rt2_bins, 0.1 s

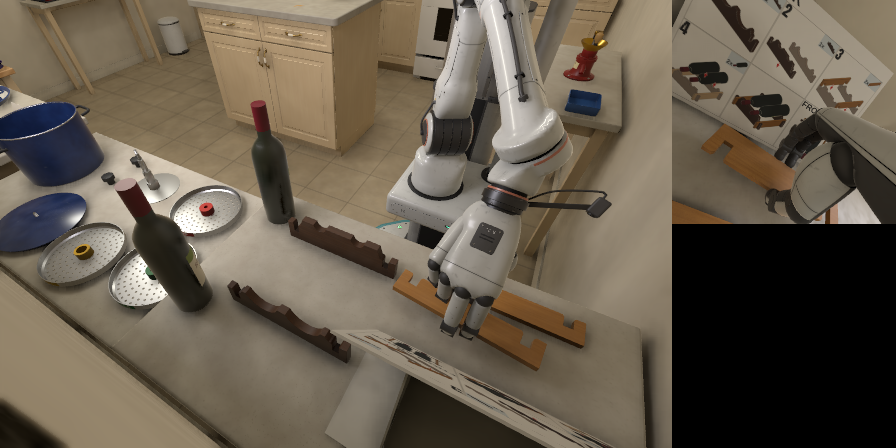R 555 208 66, 2 1 -100, 100 -9 2, 45, tips 21 31 177, 33 97 178, 9 97 177, -14 59 81, -31 59 73. Base. Camera 916 182 595, -58 -38 -72, -52 85 -3

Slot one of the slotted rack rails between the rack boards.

0 129 116 141 122 122 116 199 128 128 128 128 128 128 128 128 128 128 128 128 128 128 128 128 128 128
